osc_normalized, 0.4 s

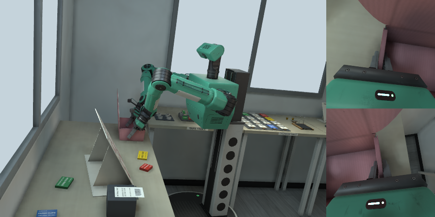R 512 -260 33, 52 -11 -85, -11 -99 6, 14. L 540 -37 32, 54 -1 -84, -12 -99 -6, 13. Base. Camera 942 1789 737, -30 -92 -26, -95 28 12

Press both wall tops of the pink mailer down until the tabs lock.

[-0.003, -0.006, -0.067, -0.036, -0.004, 0.004, 0.79, -0.002, 0.012, -0.072, 0.025, -0.008, 0.004, 0.78, 0.000, 0.000, 0.000]
